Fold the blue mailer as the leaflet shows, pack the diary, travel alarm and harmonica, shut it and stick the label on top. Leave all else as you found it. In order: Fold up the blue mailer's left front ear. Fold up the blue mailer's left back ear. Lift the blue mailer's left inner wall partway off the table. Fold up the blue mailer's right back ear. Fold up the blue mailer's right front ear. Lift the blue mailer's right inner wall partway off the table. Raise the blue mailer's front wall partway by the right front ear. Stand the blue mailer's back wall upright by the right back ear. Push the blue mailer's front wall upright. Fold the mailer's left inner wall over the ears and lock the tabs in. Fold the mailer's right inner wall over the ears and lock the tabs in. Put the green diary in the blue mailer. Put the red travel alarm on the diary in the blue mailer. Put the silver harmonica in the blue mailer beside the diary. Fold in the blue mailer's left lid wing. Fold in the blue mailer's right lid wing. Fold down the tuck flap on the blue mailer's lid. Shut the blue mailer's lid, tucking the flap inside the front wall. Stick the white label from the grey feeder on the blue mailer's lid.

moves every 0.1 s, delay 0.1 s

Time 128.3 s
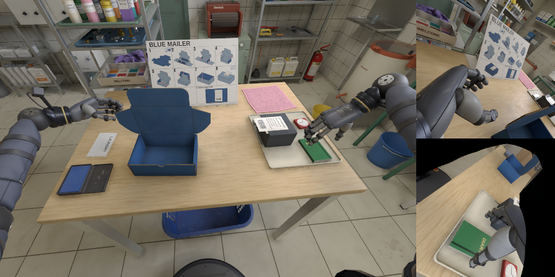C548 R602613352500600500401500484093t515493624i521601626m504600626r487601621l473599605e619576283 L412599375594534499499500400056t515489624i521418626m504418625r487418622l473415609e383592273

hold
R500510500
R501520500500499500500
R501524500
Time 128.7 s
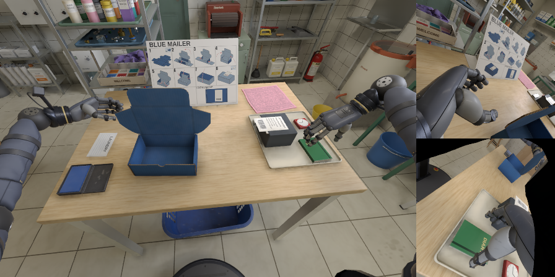C548 R602616352500600500401500484093t515493624i521601626m504600626r487601621l473599605e619576283 L412599375594534499499501400056t515489624i521418626m504418625r487418622l473415609e383592274

R501522500
R500519500 L500500500
R500515500e499502499
R500512500e500501499
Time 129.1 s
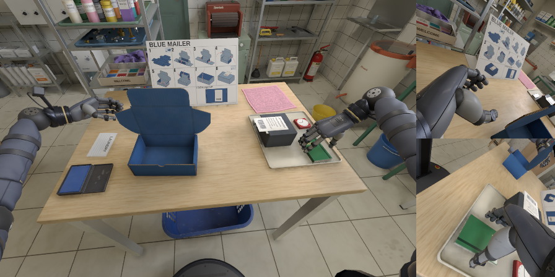C548 R603624352500600500401500483093t515493624i521601626m504600626r487601621l473599605e618579283 L412599375594534499499501400056t515489624i521418626m504418625r487418622l473415609e383592274

R500509500
R500505500
hold
R500500500
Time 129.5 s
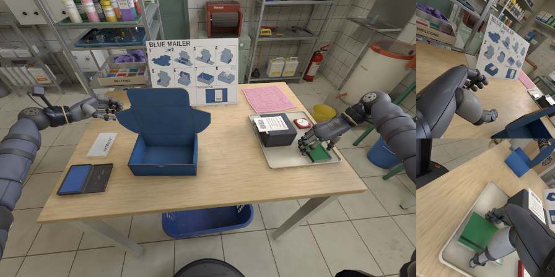C548 R603628352500600500401500483093t515493624i521601626m504601626r487601621l473599605e618580283 L412599375594534499499501400056t515489624i521418626m504418625r487418622l473415609e383592274

hold
Rt500503500i500497500m500497500r500495500l500496502
Rt500504500i500496500m500496500l500495502
Rt500504500r500494500
Rt500504500i500497500m500496500r500494500l500497501
Rt500504500i500497500m500496500r500494500l500494502
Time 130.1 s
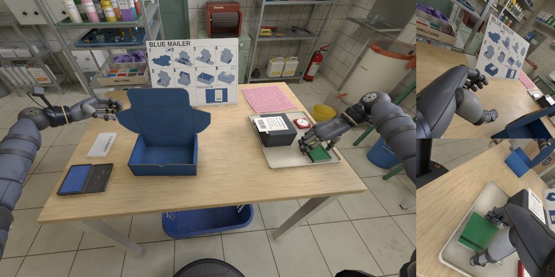C548 R603628352500600500401500483085t515497625i521597626m504598626r487596621l473594607e618580283 L412599375594534499499501400056t515489624i521418626m504418625r487418622l473415609e383592274

Rt500504500m500496500r500494500l500489502
Rt500503500i500497500m500496500r500494500
Rt500503500m500495500r500499500l500494500
Rt500499500i500497500m500495500l500495500
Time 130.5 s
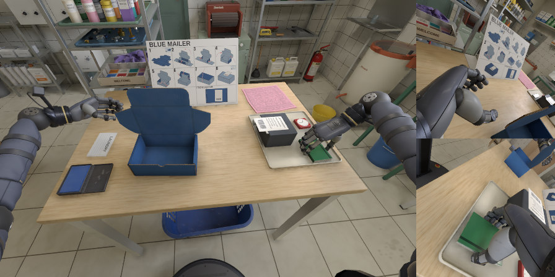C548 R603628352500600500401500483077t515501625i521593626m504594626r487589621l473584609e618580283 L412599375594534499499501400056t515489624i521418626m504418625r487418622l473415609e383592274

Rm500495500l500495500
Ri500498500m500495500l500494500
Rt500499500i500497500m500495500l500495500
Rm500501500l500495500
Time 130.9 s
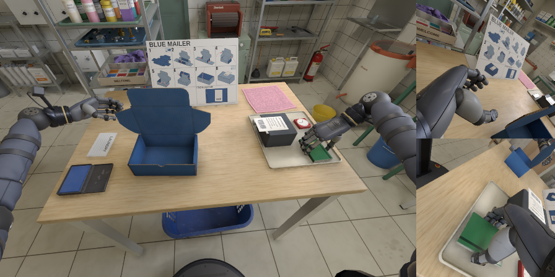C548 R603628352500600500401500483074t515500625i521591626m504589626r487590621l473578609e618580283 L412599375594534499499501400056t515489624i521418626m504418625r487418622l473415609e383592274

Rt500499500i500497500l500495500
Ri500497500l500495500
Rt500502500i500501500m500499500r500499500l499510501
Rt500509501i500498500m500497500r500498500l500515500
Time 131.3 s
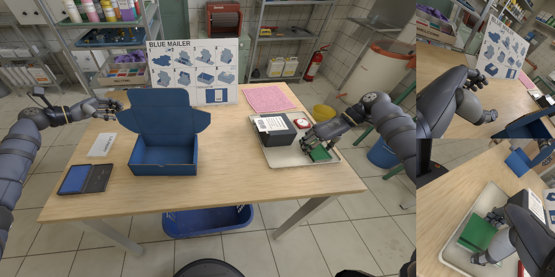C548 R603628352500600500401500483074t515499625i521588626m504589626r487590621l473572609e618580283 L412599375594534499499501400056t515489624i521418626m504418625r487418622l473415609e383592274

Rt501516501i500494500m500495499r500497500
Rt501517500i500492500m500495499
Ri500492500m500494499r500497500l500501500
Rt500516500i500491500l500499500
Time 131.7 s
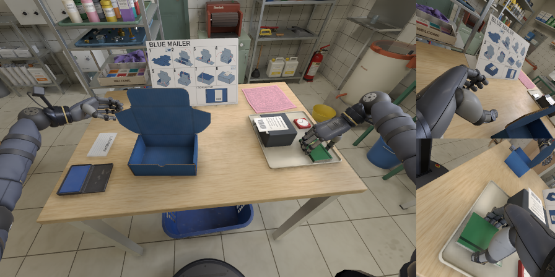C548 R603628352500600500401500483070t515503625i521588626m504588625r487588621l473586609e618580283 L412599375594534499499500400056t515489624i521418626m504418625r487418622l473415609e383592274

hold
hold
R500485500
R500469500
R500455500
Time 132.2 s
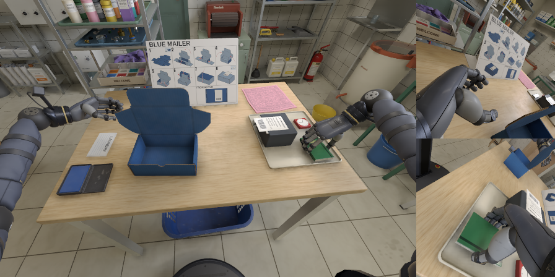C548 R603624352500600500401500483070t515503625i521588626m504588625r487588621l473585609e618579283 L412599375594534499499500400056t515489624i521418626m504418625r487418622l473415609e383592274

R498450499
R489452496500501500500
R476459493500502500500
R461471490499503500500e505494495
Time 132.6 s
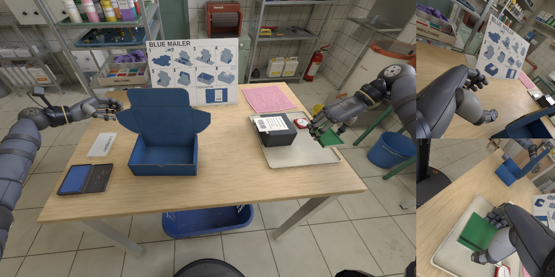C548 R599604351500600500401500484070t515503625i521588626m504588625r487588621l473585609e620574283 L412599375594534499499500400056t515489624i521418626m504418625r487418622l473415609e383592274

R449482488499503500500e503500495
R443491487500503500500
R442497488500502501500
R441500490500502501500
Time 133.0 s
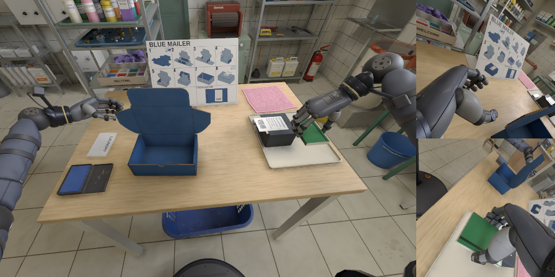C548 R578597346501600500401501488070t515503625i521588626m504588625r487588621l473585609e621573282 L412599375594534499499500400056t515489624i521418626m504418625r487418622l473415609e383592274

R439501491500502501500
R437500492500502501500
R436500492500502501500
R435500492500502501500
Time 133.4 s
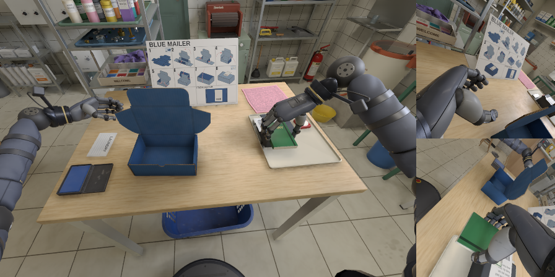C548 R552597342501600500400501491070t515503625i521588626m504588625r487588621l473585609e616578287 L412599375594534499499501400056t515489624i521418626m504418625r487418622l473415609e383592274

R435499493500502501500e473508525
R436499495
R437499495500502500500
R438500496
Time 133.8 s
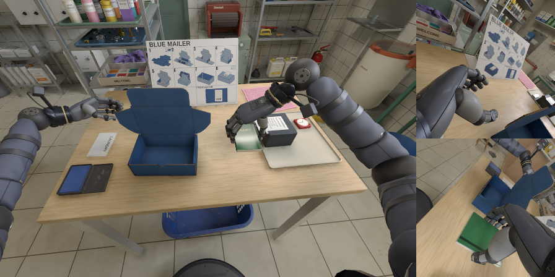C548 R524597340500600499400500493070t515503625i521588626m504588625r487588621l473585609e604582297 L412599375594534499499501400056t515489624i521418626m504418625r487418622l473415609e383592274

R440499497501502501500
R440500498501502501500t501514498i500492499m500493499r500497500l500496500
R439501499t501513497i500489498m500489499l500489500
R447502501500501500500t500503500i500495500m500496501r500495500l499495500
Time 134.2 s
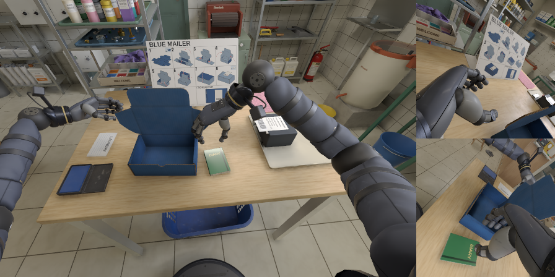C548 R498597338500600500400500496043t516521624i521577625m504580624r487584621l473583609e586584308 L412599375594534499499501400056t515489624i521418626m504418625r487418622l473415609e383592274

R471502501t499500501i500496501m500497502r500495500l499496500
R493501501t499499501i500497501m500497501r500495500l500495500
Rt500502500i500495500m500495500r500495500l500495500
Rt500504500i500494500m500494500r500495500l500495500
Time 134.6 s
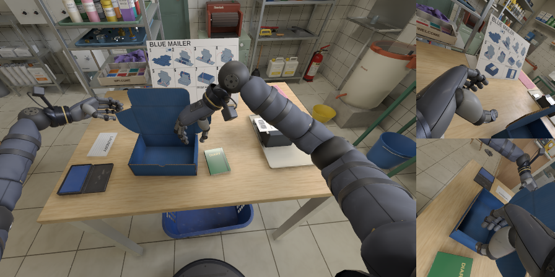C548 R487598339501600499400501497034t515523624i521570626m504574625r487579621l472574609e575584313 L412599375594534499499500400056t515489624i521418626m504418625r487418622l473415609e383592274

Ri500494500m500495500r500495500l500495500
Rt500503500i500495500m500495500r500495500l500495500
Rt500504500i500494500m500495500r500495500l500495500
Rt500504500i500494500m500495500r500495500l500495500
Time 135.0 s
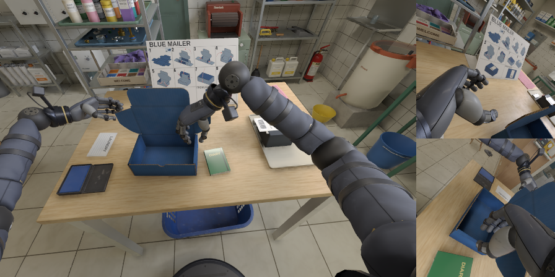C548 R487598339500600500400500497023t515527624i521563626m504567625r487573621l472568609e575584313 L412599375594534499499500400056t515489624i521418626m504418625r487418622l473415609e383592274

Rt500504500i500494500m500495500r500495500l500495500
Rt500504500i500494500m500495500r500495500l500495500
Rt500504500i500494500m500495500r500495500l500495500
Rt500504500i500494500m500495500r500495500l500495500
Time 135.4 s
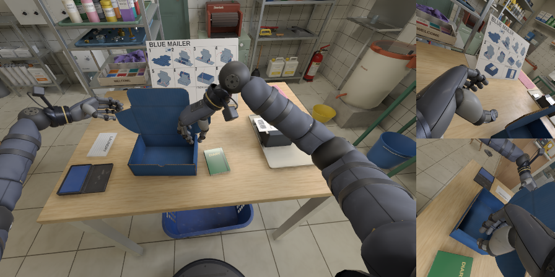C548 R487598339500600500400500497011t515532624i521556626m504561626r487566621l472562609e575584313 L412599375594534499499501400056t515489624i521418626m504418625r487418622l473415609e383592274

Rt500504500i500495500m500494500r500495500l500495500
Rt499505500m500494500r500495500l500495500
R501500500t499497500i500507500m500505500r500500501l500506500
R505500499500499500500t500487500i500519500m500515500r500510500l500511500
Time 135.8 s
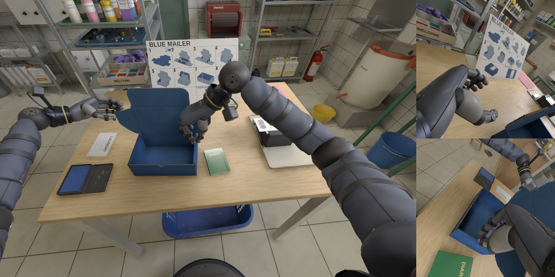C548 R487598339500600500400500497000t515537625i521550626m504554626r487560621l472556609e575584313 L412599375594534499499501400056t515489624i521418626m504418625r487418622l473415609e383592274

R509501499500497500500t500478500i500523500m500519500r500517500l499521500
R513502499500496500500t500474500i500527500m500526500r500521500l498524500
R515502499500496500500t500473500i500529500m500527500r500524500l500527497
R517502499500496500500t500478499i500524499m500522499r500519501l500520496
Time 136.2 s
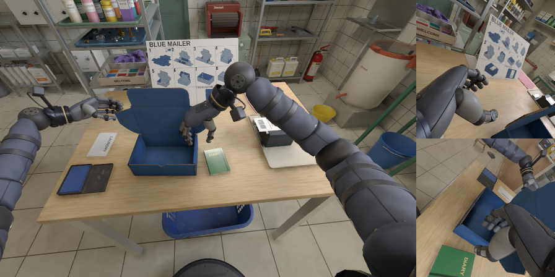C548 R491598338500600500400500493052t515513625i521579626m504580626r487580622l471582610e578584312 L412599375594534499499501400056t515489624i521418626m504418625r487418622l473415609e383592274

R517502499500495500500t500487499m500513499r500515499l502512496
R518502499500495500500l501505498
R518503499500495500500t500498500
R517503499500495500500r500501500
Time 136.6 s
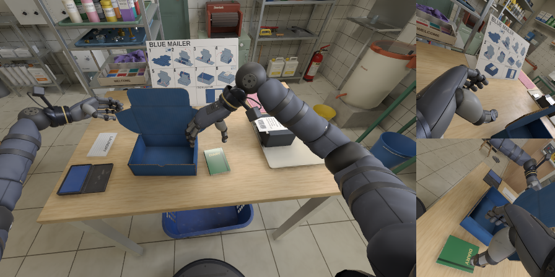C548 R499599338500600500401500486087t515496624i521598625m504598625r487598621l472598605e583585309 L412599375594534499499501400056t515489624i521418626m504418625r487418622l473415609e383592274

R516503499500495500500
R515503499500496500500
R512504499500497500500
R509505499500498500500
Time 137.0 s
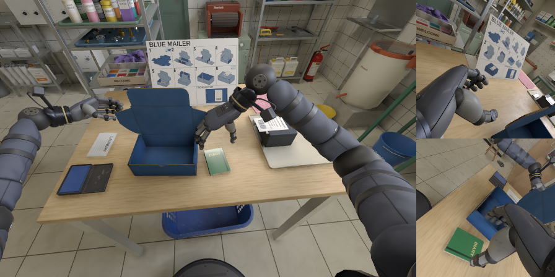C548 R505601338500600500402500479088t515495624i521598625m504598625r487599622l472599605e588585307 L412599375594534499499501400056t515489624i521418626m504418625r487418622l473415609e383592274

R506505499500498500500
R503506500
R501509500
R500514500
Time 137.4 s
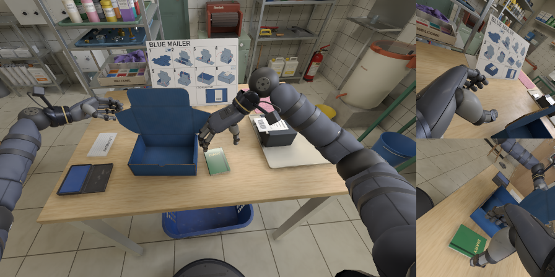C548 R508603338500600500403500477088t515495624i521598625m504598625r487599622l472599605e590586305 L412599375594534499499501400056t515489624i521418626m504418625r487418622l473415609e383592274

R500517501
R500519501
R499519501
R499517500
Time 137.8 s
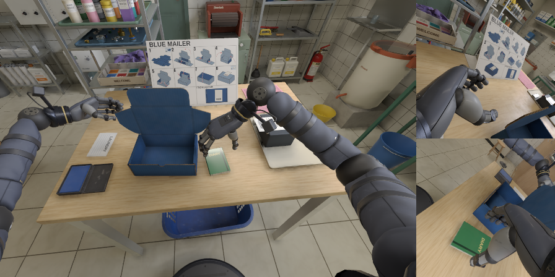C548 R508611338500600500403500477088t515495624i521598625m504598625r487599622l472599605e590589304 L412599375594534499499501400056t515489624i521418626m504418625r487418622l473415609e383592274

R499513500
R500507500
R500502500
hold
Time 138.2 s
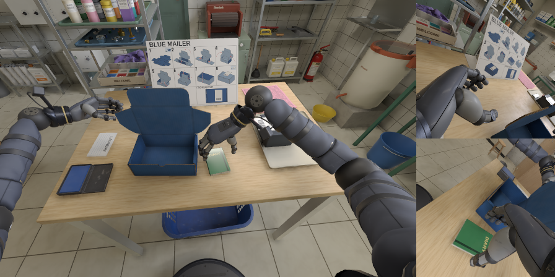C548 R507615338500600500403500477088t515495624i521598625m504598625r487599622l472599605e590592302 L412599375594534499499501400056t515489624i521418626m504418625r487418622l473415609e383592274

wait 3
R500499500
hold
hold
R500501500
R499509501
R499517501
R499521501
R499521501
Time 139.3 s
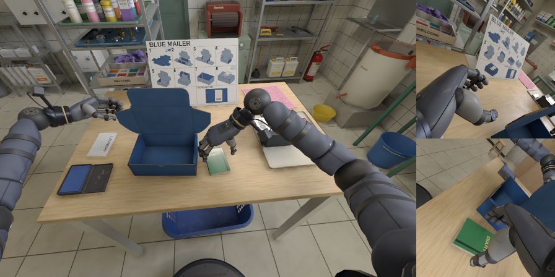C548 R507619338500600500403500477088t515495624i521598625m504598625r487599622l472599605e590593301 L412599375594534499499501400056t515489624i521418626m504418625r487418622l473415609e383592274

R499518500
R500514500
R500511500
R500508500
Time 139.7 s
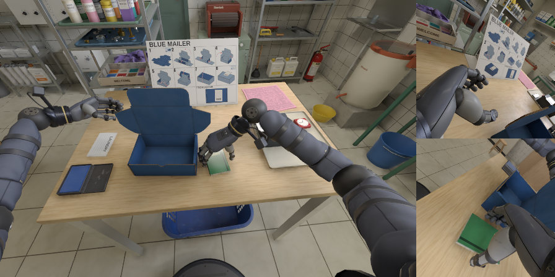C548 R507627339500600500403500477088t515495624i521598625m504598625r487599622l472599605e589596300 L412599375594534499499501400056t515489624i521418626m504418625r487418622l473415609e383592274

R500505500
hold
hold
Rt500505500i500495500m500495500r500496500l500497502
Ri500494500m500494500r500495500l500496502
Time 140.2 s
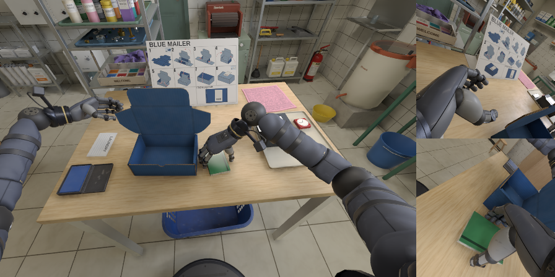C548 R507629339500600500403500477088t515495624i521598625m504598625r487599622l472599605e589597299 L412599375594534499499501400056t515489624i521418626m504418625r487418622l473415609e383592274

Rt500505500i500495500r500495500
Rt500505500i500495500m500495500r500495500l500498501
Rt500505500i500494500m500494500r500495500l500496502
Rt500505500r500495500l500496502
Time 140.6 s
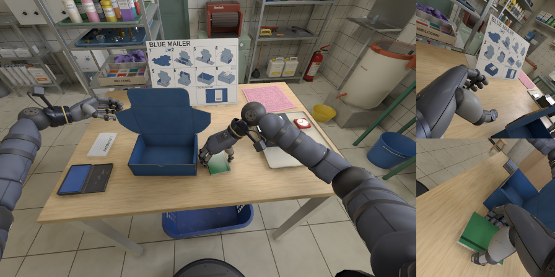C548 R507629339500600500403500477074t515502624i521591625m504592625r487592622l472594607e589597299 L412599375594534499499501400056t515489624i521418626m504418625r487418622l473415609e383592274

Rt500501500i501500500m500495500r500495500l500496501
Rt500508500i500497500m500499500r500495500l500494501
Rt500516500i500493500m500498500r500499500l500497500
Rt500523499i499489500m500496500r500498500
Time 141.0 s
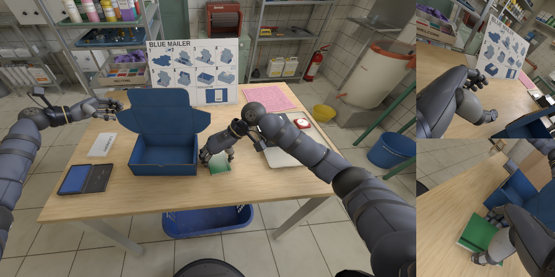C548 R507629339500600500403500477072t515502624i521589625m504589625r487588622l473585610e589597299 L412599375594534499499501400056t515489624i521418626m504418625r487418622l473415609e383592274

hold
Ri500488500m500493500l499501498
hold
hold
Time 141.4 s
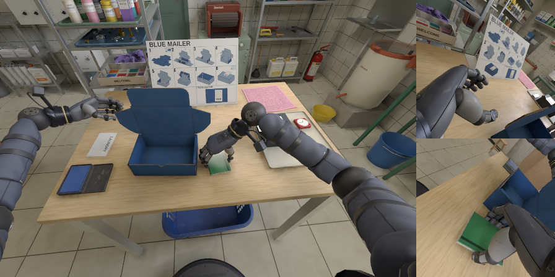C548 R507629339500600500403500477070t515504624i521589625m504589625r487589622l473584610e589597299 L412599375594534499499501400056t515489624i521418626m504418625r487418622l473415609e383592274

R500489500
R500477500
R500465499
R500459499
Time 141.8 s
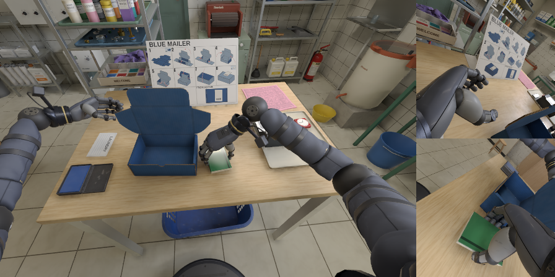C548 R507623339500600500403500477070t515504624i521589625m504589625r487589622l472584609e589595300 L412599375594534499499500400056t515489624i521418626m504418625r487418622l473415609e383592274

R498457498500501499500
R492459499500503499500
R476465499500508500500
R460472500500513500500
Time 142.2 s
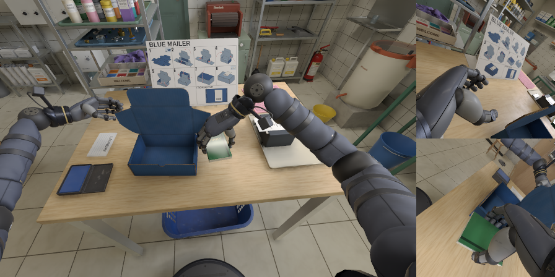C548 R504605338500600500402501481070t515504624i521589625m504589625r487589622l472584609e588589305 L412599375594534499499501400056t515489624i521418626m504418625r487418622l473415609e383592274

R451484501500512500500e468491518
R449494502500508500500
R448500503500506501500
R447502503500504501500
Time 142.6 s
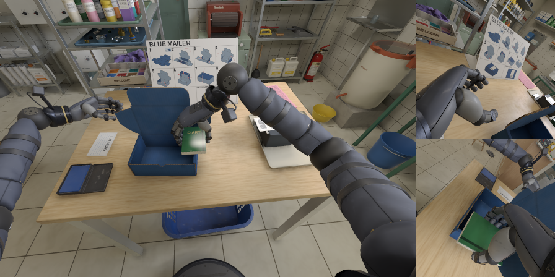C548 R484599339501600500400501496070t515504624i521589625m504589625r487589622l472584609e574584313 L412599375594534499499500400056t515489624i521418626m504418625r487418622l473415609e383592274

R450503503500503500500
R455504503501502500500
R462508502
R470514502
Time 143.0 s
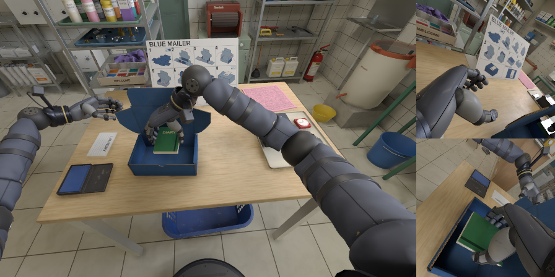C548 R463601340501600499400501500070t515504624i521589625m504589625r487589622l472584609e557583316 L412599375594534499499501400056t515489624i521418626m504418625r487418622l473415609e383592274

R477523502
R483529501
R490531500
R496530500
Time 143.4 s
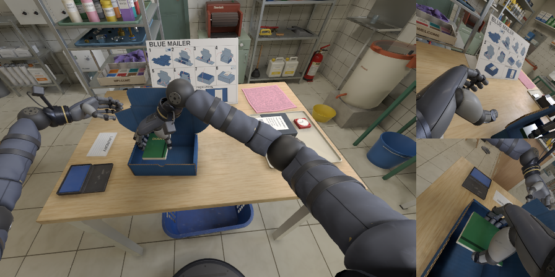C548 R454611341501600500400501500070t515504624i521589625m504589625r487589622l472584609e547585315 L412599375594534499499500400056t515489624i521418626m504418625r487418622l473415609e383592274

R500528500
R501526500
R501522500
R501517500
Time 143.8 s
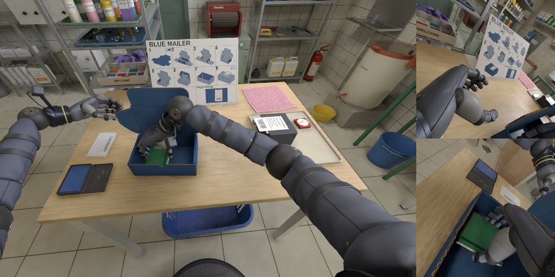C548 R453623341500600500400500500070t515504624i521589625m504589625r487589622l472584609e547591312 L412598375594534499499500400056t515489624i521418626m504418625r487418622l473415609e383592274

R500512500
R500509500
Rt499521499i499488500r501497500
hold
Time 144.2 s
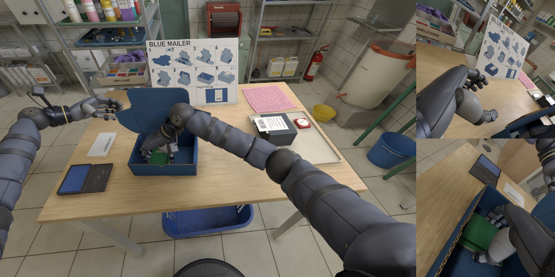C548 R453628341500600500400500500070t515504624i521589625m504589625r487589622l472584609e547594311 L412599375594534499499500400056t515489624i521418626m504418625r487418622l473415609e383592274

hold
Rt499516500i500491500m501495500r501498500
Rt500505500i500497500m500498500r500499500
Rt500499500i500501500m500501500r500501500l500501500
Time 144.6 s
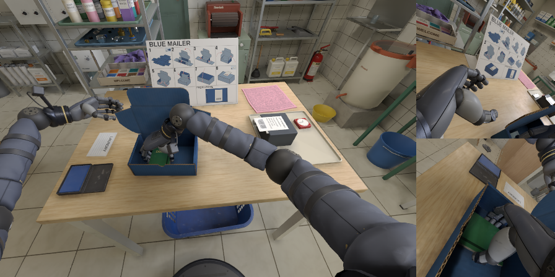C548 R453628341500600500400500500070t514504624i521589625m504589625r488589622l472584609e548594311 L412599375594534499499501400056t515489624i521418626m504418625r487418622l473415609e383592274

Rt500498500i500502500m500502500r500502500l500503500
Rt500498500i500504500m500504500r500504500l500504500
Rt500497500i500505500m500505500r500505500l500505500
Rt500494500i500507500m500509500r500507500l500511497
Rm500509500
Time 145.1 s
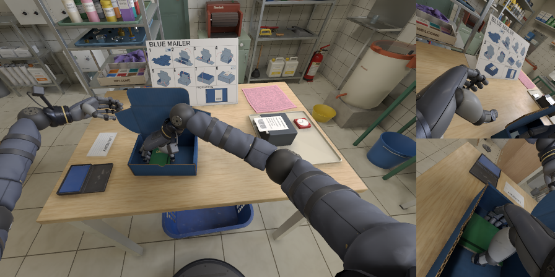C548 R453628341500600500400500500079t515499624i521594625m504594625r488594622l472591609e548594311 L412598375594534499499501400056t515489624i521418626m504418625r487418622l473415609e383592274

Rm500507500l500506497
Rt501500500
Rm500499500
Rm500497500
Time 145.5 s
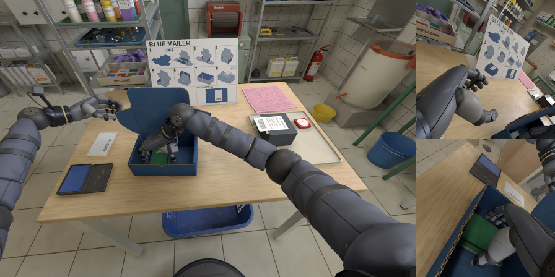C548 R453628341500600500400500500089t515496624i521598625m504601625r488598622l473595607e547594311 L412598375594534499499501400056t515489624i521418626m504418625r487418622l473415609e383592274

R500499500
R500490500
R501477500m500499500
R502463499
R504454500e502477511
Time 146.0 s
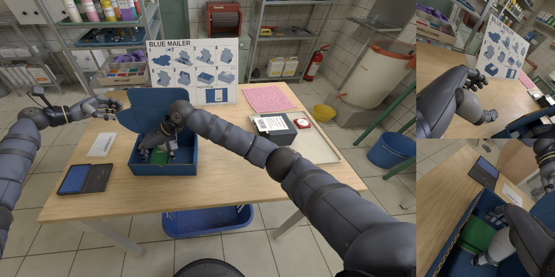C548 R453623341500600500400500500087t515496624i521598625m504599625r488598622l473595607e547592312 L412599375594534499499500400056t515489624i521418626m504418625r487418622l473415609e383592274

R508455499e505478511
R515462499500502500500e511484508
R531472495499506500500e528494503
R549478492499509500500
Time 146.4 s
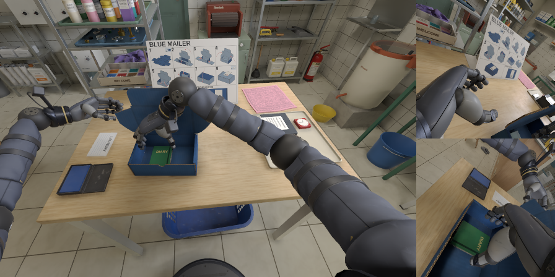C548 R457605341500600501400500501087t515496624i521598625m504598625r488598622l473595607e550584316 L412599375594534499499500400056t515489624i521418626m504418625r487418622l473415609e383592274

R566484490500513500500
R576487491500517500500
R579490496499519500500
R577493503499519499500
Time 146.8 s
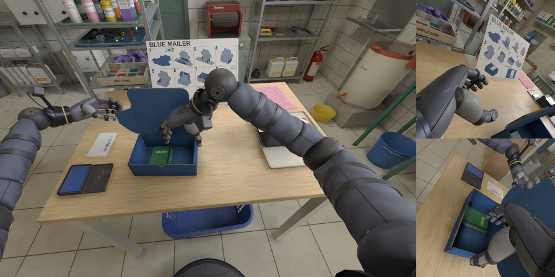C548 R482598337499600501402499520087t515496624i521598625m504598625r488598622l473595607e574585312 L412599375594534499499500400056t515489624i521418626m504418625r487418622l473415609e383592274

R570497513499519499500
R564499522499519499500
R562501530499519499500
R563501534500521500500
